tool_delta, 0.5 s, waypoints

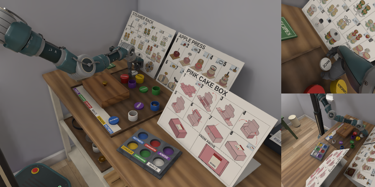R -35 786 1263, 1 100 0, 45 0 89, 61, tips 15 9 125, 24 84 126, 6 85 125, -10 40 66, -22 40 59. Base. Camera 812, 1 60 80, 100 -1 0

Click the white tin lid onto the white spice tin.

R499500504500500500491t499505500i499496500m500495500r500500500l500500499 B500500500
